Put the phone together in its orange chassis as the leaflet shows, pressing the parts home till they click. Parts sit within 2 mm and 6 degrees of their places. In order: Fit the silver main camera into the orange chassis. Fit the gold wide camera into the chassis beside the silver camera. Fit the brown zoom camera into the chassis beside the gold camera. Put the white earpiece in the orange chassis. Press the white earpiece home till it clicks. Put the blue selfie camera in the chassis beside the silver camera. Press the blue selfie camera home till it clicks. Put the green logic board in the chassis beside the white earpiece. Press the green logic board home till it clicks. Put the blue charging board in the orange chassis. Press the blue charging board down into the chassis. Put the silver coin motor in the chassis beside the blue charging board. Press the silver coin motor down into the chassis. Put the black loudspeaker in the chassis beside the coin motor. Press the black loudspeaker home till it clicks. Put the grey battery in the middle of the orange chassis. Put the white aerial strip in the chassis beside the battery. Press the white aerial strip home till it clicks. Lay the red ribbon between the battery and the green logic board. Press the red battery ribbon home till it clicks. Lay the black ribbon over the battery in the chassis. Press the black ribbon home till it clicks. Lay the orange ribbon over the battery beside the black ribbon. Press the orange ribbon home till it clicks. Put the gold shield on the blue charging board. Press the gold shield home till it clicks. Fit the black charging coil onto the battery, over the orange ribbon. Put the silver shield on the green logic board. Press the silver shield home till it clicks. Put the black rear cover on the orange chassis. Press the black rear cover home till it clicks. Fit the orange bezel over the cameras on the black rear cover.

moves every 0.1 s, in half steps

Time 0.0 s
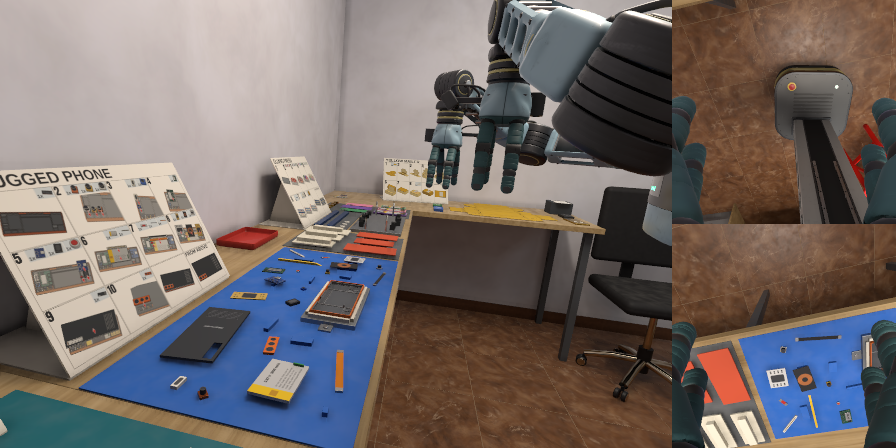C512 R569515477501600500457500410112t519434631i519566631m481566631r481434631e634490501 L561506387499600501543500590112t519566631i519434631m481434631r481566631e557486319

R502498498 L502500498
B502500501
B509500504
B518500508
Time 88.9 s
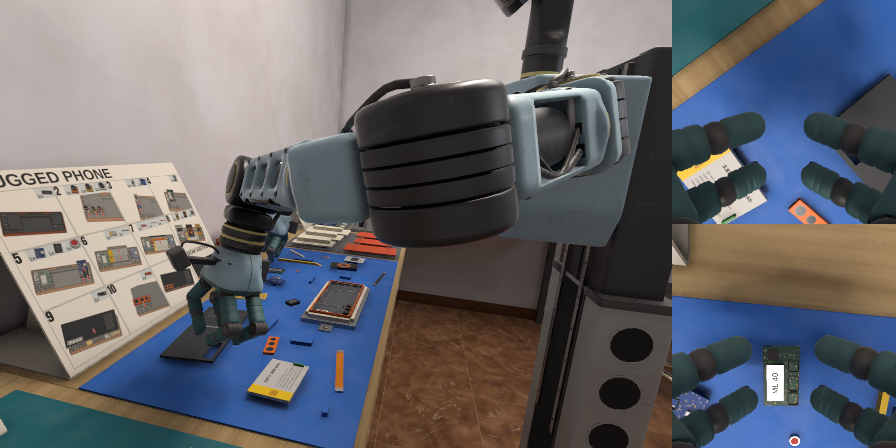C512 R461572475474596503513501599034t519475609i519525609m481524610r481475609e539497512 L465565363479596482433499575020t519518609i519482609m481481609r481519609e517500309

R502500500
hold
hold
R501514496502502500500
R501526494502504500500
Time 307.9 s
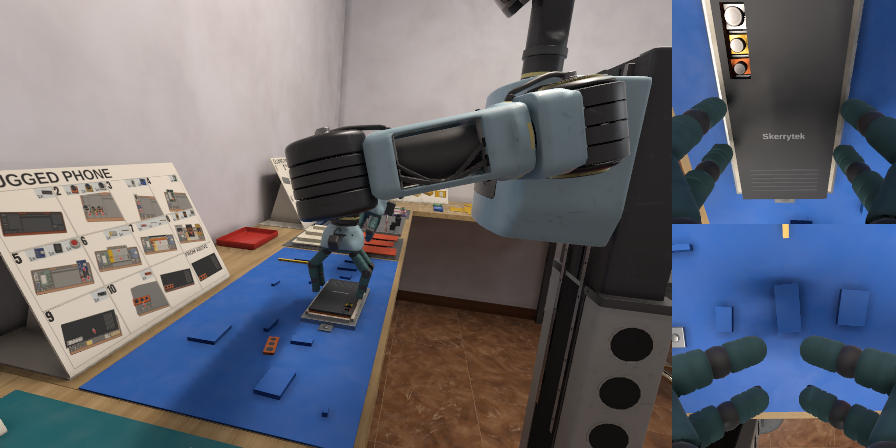C512 R522557483474596506525501597018t519483609i519517609m481517610r481482609e584490538 L508568429499600499403500525068t519542627i519457628m481457628r481542628e501507353

Lt500493493i500508494m500508494r500492494
Lt500496499i500506500m500506501r500494500
Lt500501500i500501500m500501500r500500499
L502498498t500497498i500504498m500504498r500496498
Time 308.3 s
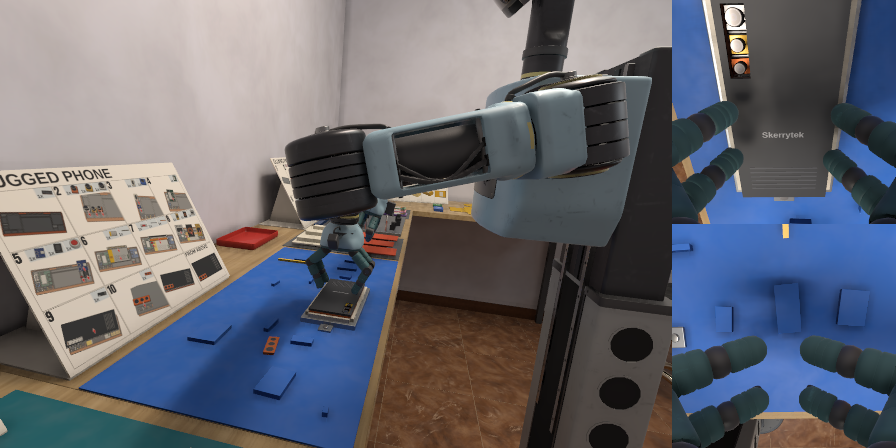C512 R522557483474596506525501597018t519483609i519517609m481517610r481482609e584490538 L507567428499600499403500525057t519537622i519464623m481463624r481536623e501507353

Lt500495497i500508497m500508497r500493497
Lt500499497i500501495m500501494r500499495
Lt500501499i500499499m500499499r500501499
Lt500502499i500496497m500497496r500503497
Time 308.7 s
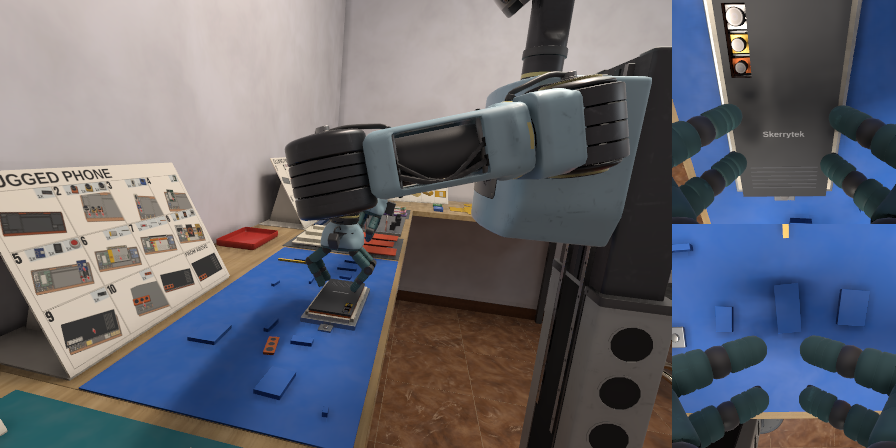C512 R522557483474596506525501597018t519483609i519517609m481517610r481482609e584490538 L508567429499600499403500525053t519535619i519466620m481466620r481534619e501507353

Lt500498499i500500499m500500499r500500499
L500500498t500501500i500497500m500498499r500503500
L500510498t500500499i500499499m500499499r500501499
L500518498t500501500
L500524498
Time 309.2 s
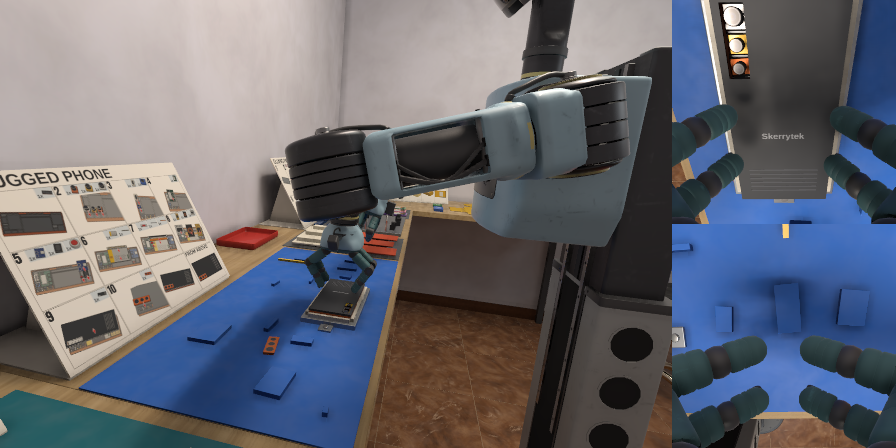C512 R522557483474596506525501597018t519483609i519517609m481517610r481482609e584490538 L507569429499600499403500525054t519535618i519464618m481465619r481535618e501507353

L502524498
L502524498
L503524496
L501518496
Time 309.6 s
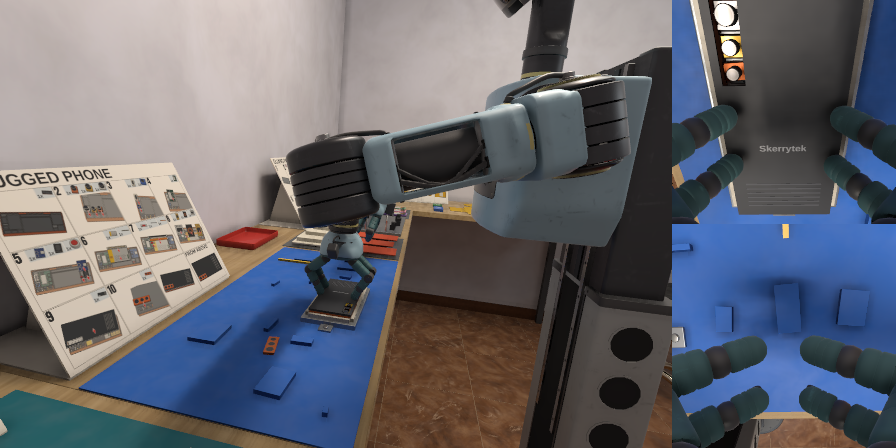C512 R522557483474596506525501597018t519483609i519517609m481517610r481482609e584490538 L507572429500600499403500525055t519535618i519464618m481465618r481535618e501509353

hold
hold
hold
L501496496
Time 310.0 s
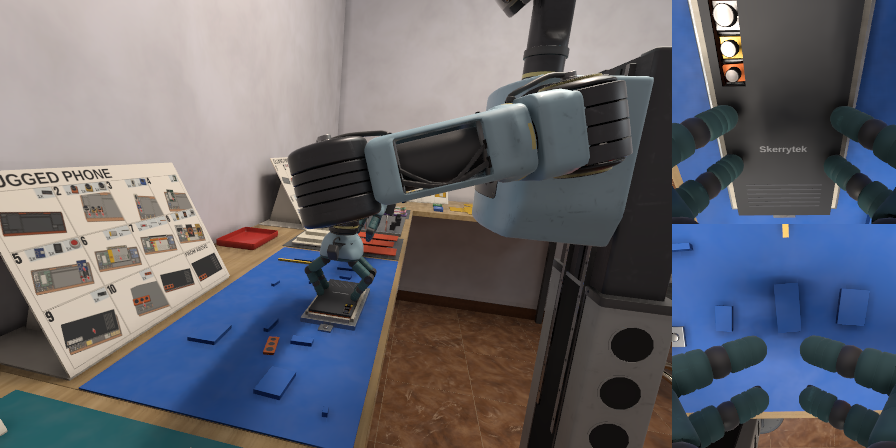C512 R522557483474596506525501597018t519483609i519517609m481517610r481482609e584490538 L508573429499600499403500525054t519535618i519465618m481465618r481535618e501509353

L499484494t500492494i500508494m500508494r500492494
L490472480498498502500t500489491i500511491m500511491r500489491
L479462461493494503500t500490492i500511492m500511492r500489492
L464464434489490504500t500491496i500509495m500509495r500491495
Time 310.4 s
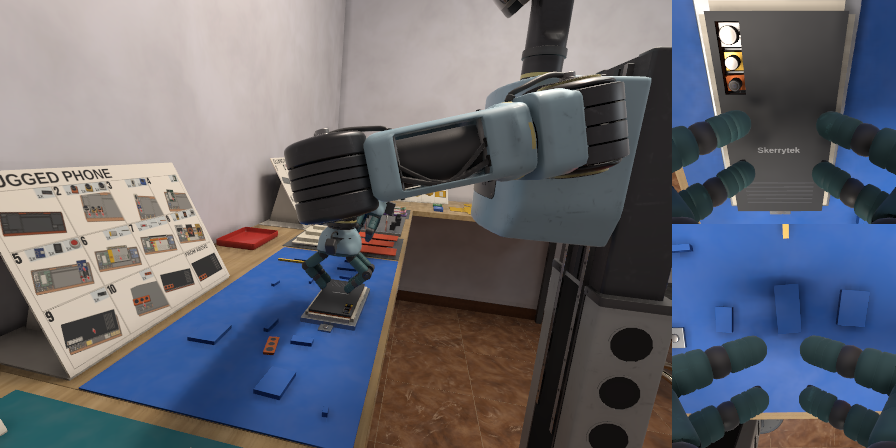C512 R522557483474596506525501597018t519483609i519517609m481517610r481482609e584490538 L506569425499600497403499524034t519525610i519475610m481475610r481525610e501507351

L448470409485486503500t500499500i500501500m500501500r500499500
L436480388483482503500t500497499i500504498m500504498r500496498
L426488376481482502500t500496500i500505500m500505500r500495500
L423496369479480502500t500497499i500503498m500503498r500497498
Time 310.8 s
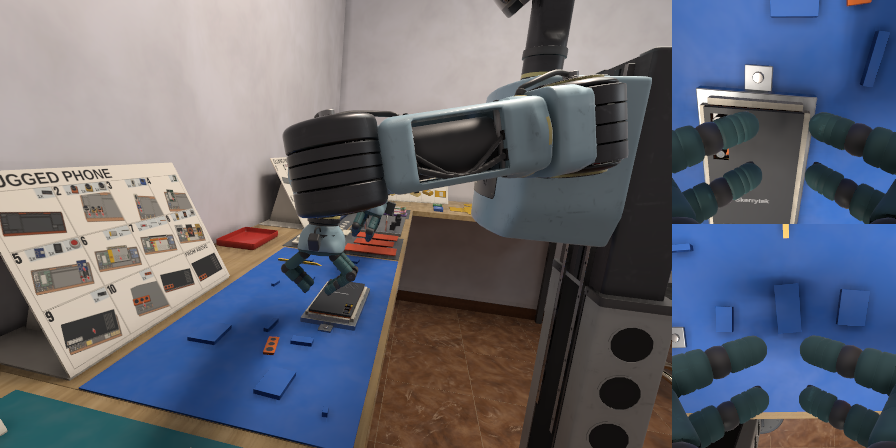C512 R522557483474596506525501597018t519483609i519517609m481517610r481482609e584490538 L496566408498599489401499515025t519520609i519479609m481479609r481520609e502503340

L422504365477480502500t500496498i500505497m500505497r500495497
L425514371479482502500t500499500i500501500m500501500r500499500
L431520381479484502500t500498499i500503499m500503499r500497499
L442528399483486503500t500500501i500500501m500500501r500500501
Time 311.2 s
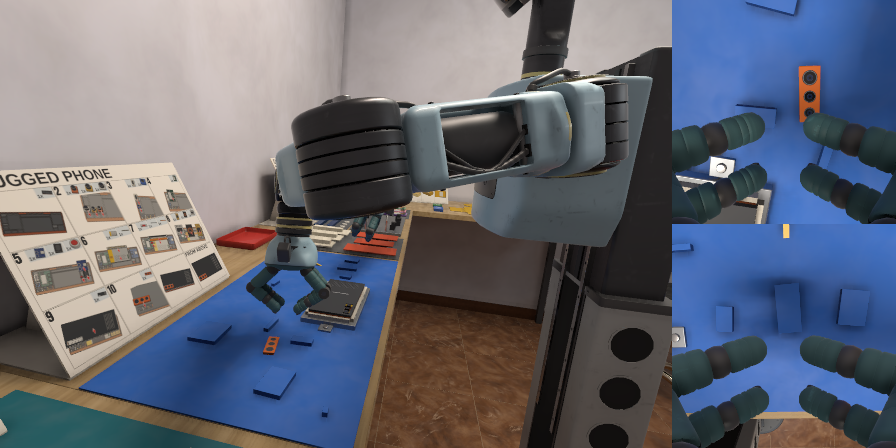C512 R522557482474596506525501597018t519483609i519517609m481517610r481482609e584490538 L484568389499598478400500506020t519518608i519482608m481482608r481518608e505501329

L456530420485488501500t500498499i500503499m500503499r500497499
L471524448t500500501i500499501m500499501r500501501
hold
Lt500501501
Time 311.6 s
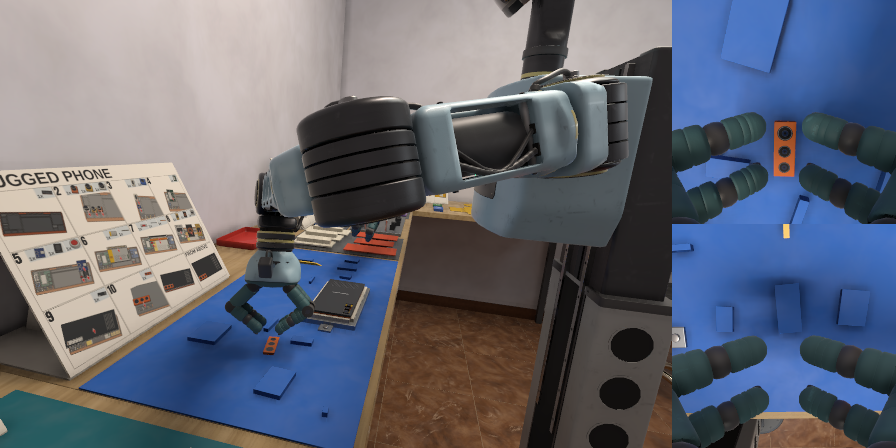C512 R521557482474596506525501597018t519483609i519517609m481517610r481482609e584490538 L480571381500596473400500501019t519518609i519482608m481482608r481518608e507502325

hold
hold
hold
L502514498500500502500
L500528498500502502500
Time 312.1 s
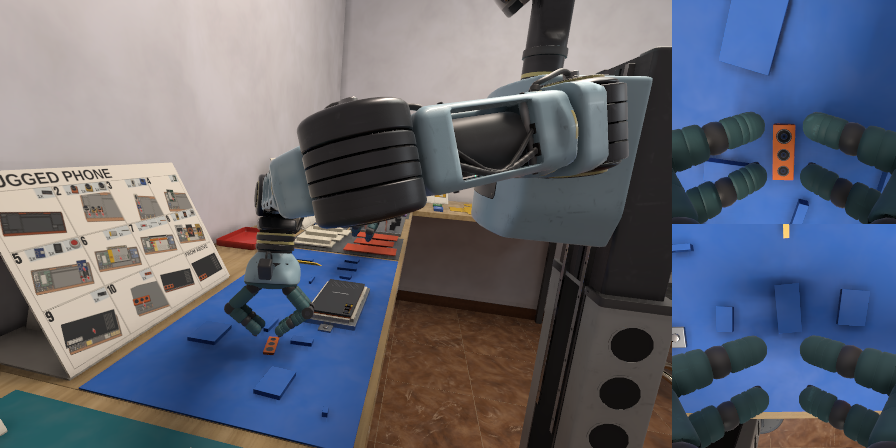C512 R522557482474596506525501597018t519483609i519517609m481517610r481482609e584490538 L480572380499596473400500501020t519518609i519482609m481482609r481518609e507502325

L500538498e498508508
L500540498
L502532498
L502522498
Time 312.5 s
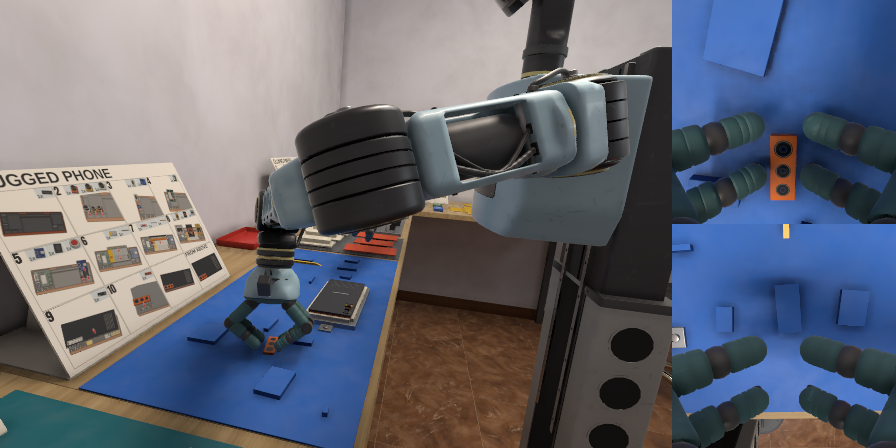C512 R521557482474596506525501597018t519483609i519517609m481517610r481482609e584490538 L480578380499596472400499502020t519518609i519482609m481482609r481518609e507503326

L502512498
hold
hold
Lt500495500i500505500m500504500r500496500
Lm500504501r500496501
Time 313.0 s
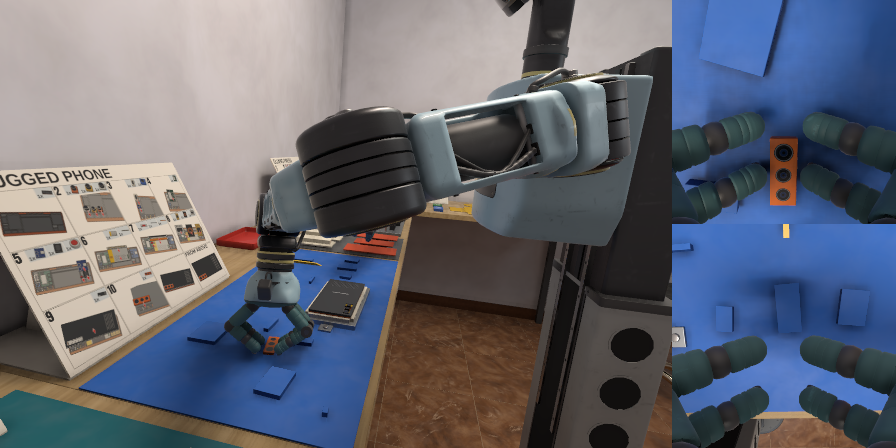C512 R522557482474596506525501597018t519483609i519517609m481517610r481482609e584490538 L480579380499596473400499502019t519517609i519482609m481482608r481518608e507504326

Lt500495500m500504501r500496501
Lt500495500i500505500m500504501r500496501
Lt500495500i500505500m500504500r500495500
Lt500495500m500505500r500495500
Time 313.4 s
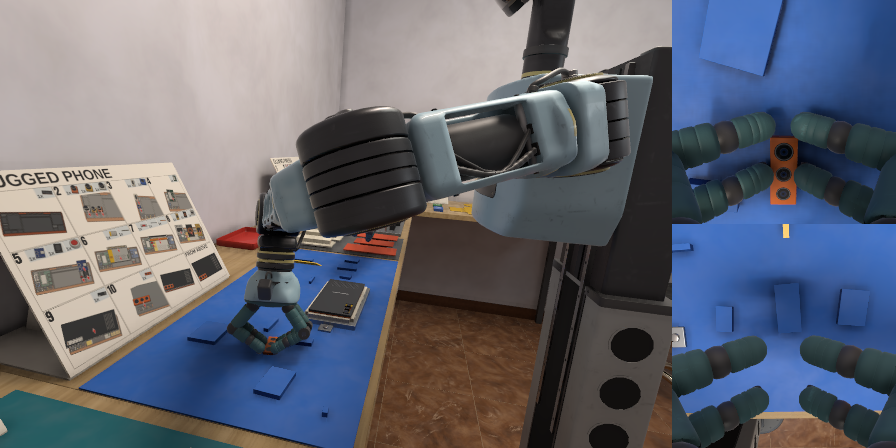C512 R522557482474596506525501597018t519483609i519517609m481517610r481482609e584490538 L480579380499596473400499502006t519510609i519488609m481486609r481514609e507504326

Lt500495500i500505500m500499500r500501500
Lt500495500i500505500m500499500r500501500
hold
Lt500500499i500500499m500501500r500499500
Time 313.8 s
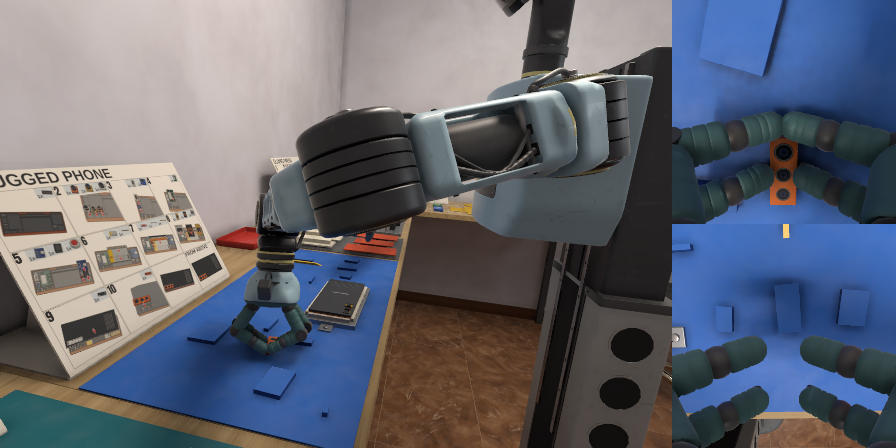C512 R522557482474596506525501597018t519483609i519517609m481517610r481482609e584490538 L480579380499596473400499502000t519506609i519492609m481486608r481513608e507504326

Lt500499498i500503497m500504498r500496498
L500496498
L500488498t500498498m500504498r500495498
L500478498
L502470498i500503498m500504498
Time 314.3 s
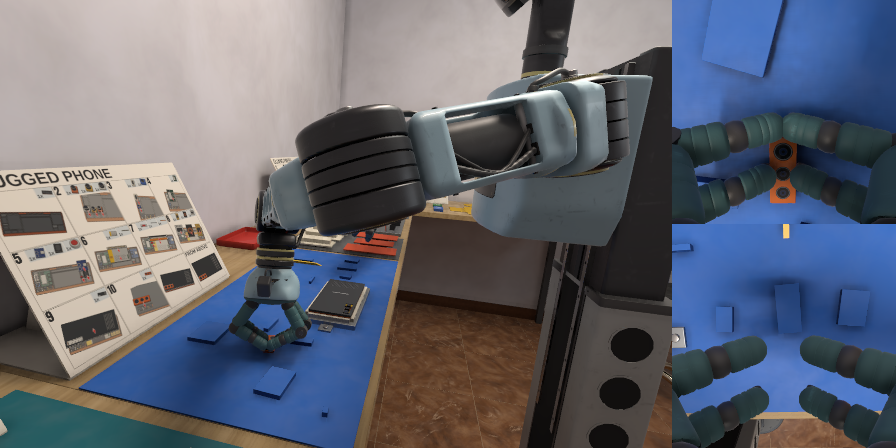C512 R521557482474596506525501597018t519483609i519517609m481517610r481482609e584490538 L479577380499596473400499502000t519506608i519493608m481488608r481512608e507503326

L502466498t500497499i500504498m500505498r500496498
L502466498t500497498i500504497m500505497r500495497
L500474498i500505497m500506497
Lt500497497i500505496m500506496r500494496
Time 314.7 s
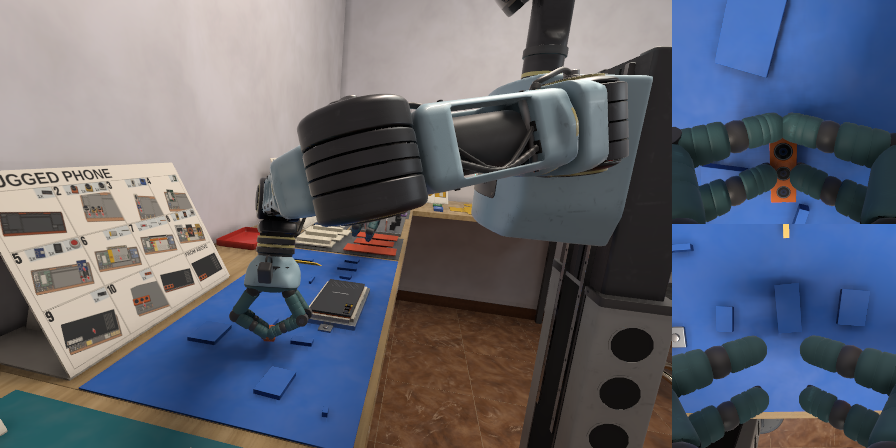C512 R522557482474596506525501597018t519483609i519517609m481517610r481482609e584490538 L480573380499596473400499502000t519505608i519493608m481488608r481512608e507502325

Lt500496497i500506496m500507496r500493495
Li500506495m500507495
Lt500496497i500507495m500508495r500492494
hold
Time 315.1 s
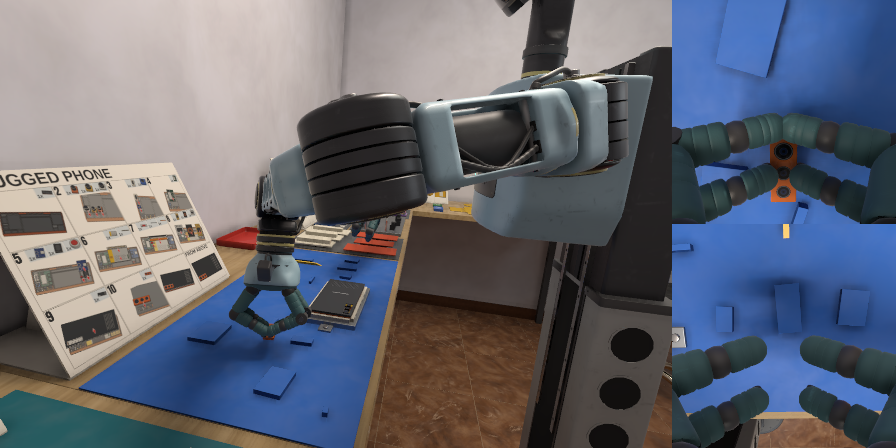C512 R522557482474596506525501597018t519483609i519517609m481517610r481482609e584490538 L479572380499596473400499502000t519505608i519494607m481489608r481511608e507501325

Lr500492494
hold
Lm500507495
Lt500495497i500508495m500506496r500493496
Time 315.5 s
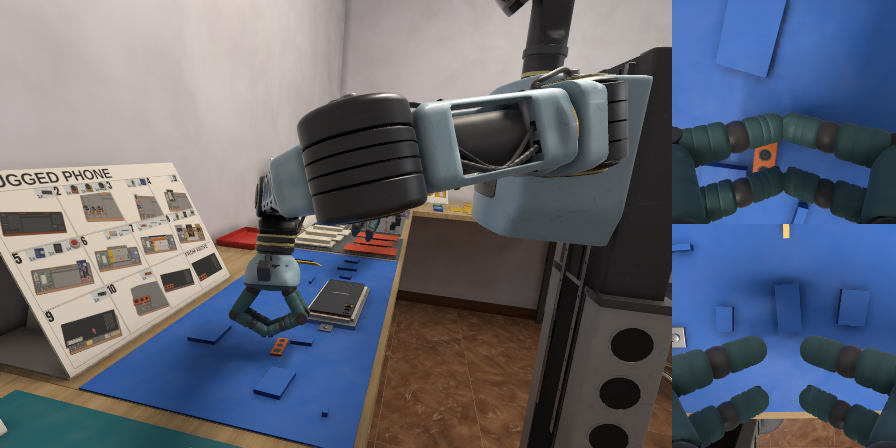C512 R522557482474596506525501597018t519483609i519517609m481517610r481482609e584490538 L479572380499596473400499502000t519505608i519494607m481494605r481506604e507501325

Lt500494497
Lr500497499
L511490506500502500500m500504498
L525478517500506500500t500494496i500509494r500496498
L546468537500510500500
L568466560500514500500
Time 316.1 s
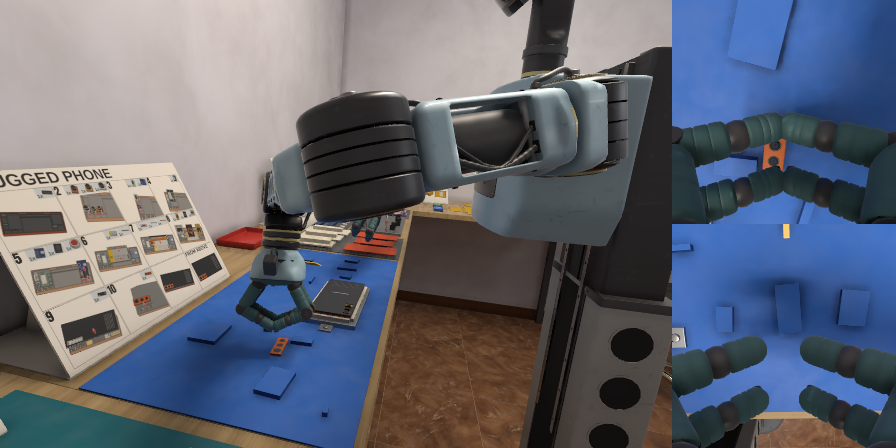C512 R521557482474596506525501597018t519483609i519517609m481517610r481482609e584490538 L482570382498596473400499505000t519504608i519494608m481494605r481506605e506501325

L589472578500518500500
L603482591500520500500
L607494592500520500500
L602506585500520500500
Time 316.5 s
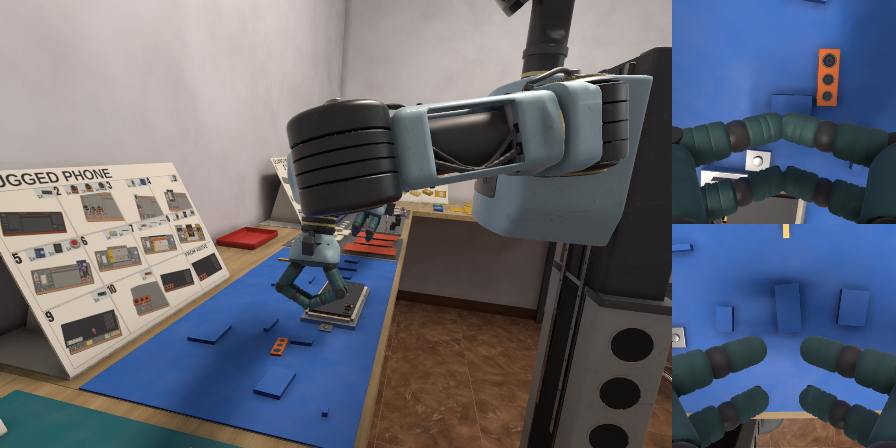C512 R522557482474596506525501597018t519483609i519517609m481517610r481482609e584490538 L496567396495596473401499515000t519504608i519494608m481494606r481506605e503502334

L590516572500518500500
L574524559500516498500
L553522541
L532514523
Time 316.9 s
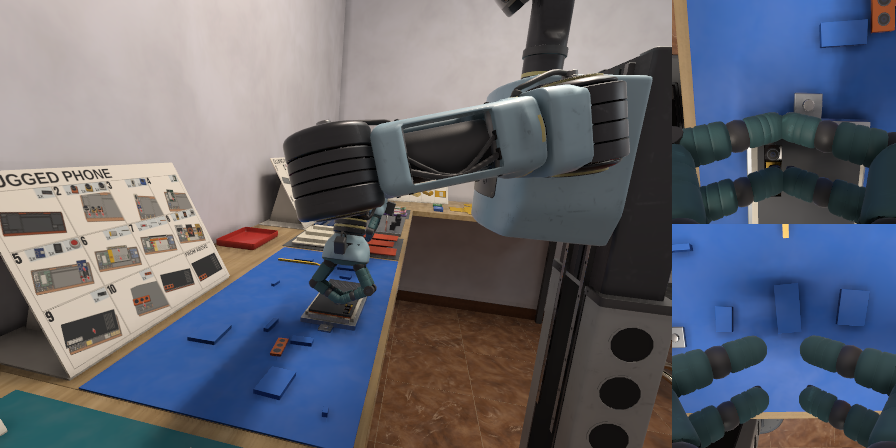C512 R522557483474596506525501597018t519483609i519517609m481517610r481482609e584490538 L508570406492596473403499523000t519504608i519494608m481494606r481506605e501506346

hold
hold
hold
hold
L490492498502518500500
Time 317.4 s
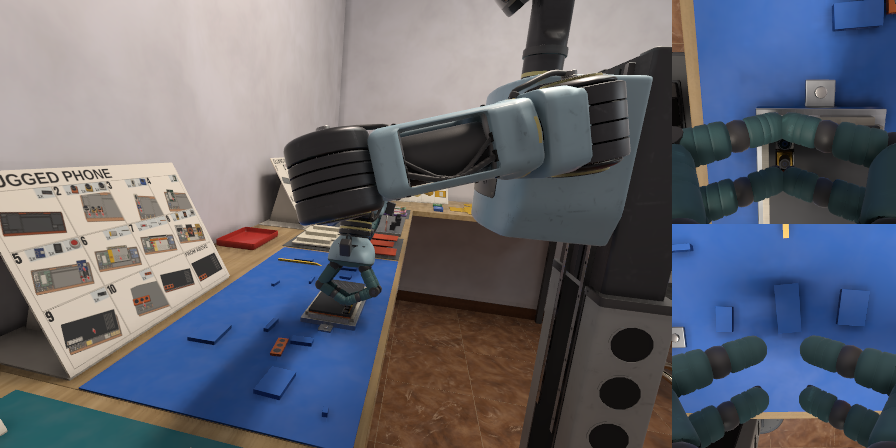C512 R522557483474596506525501597018t519483609i519517609m481517610r481482609e584490538 L510570408493596473403499524000t519504608i519494608m481494606r481506605e501507347

L478486496502538500500t500500498i500504497m500500499r500501500e495474493
L461480492500562500500t500508500i500495499m500493502r500508502
L445478489500582500500t500512501i500489501m500489504r500512504
L433480489500596500500t500512501i500489501m500489503r500511503
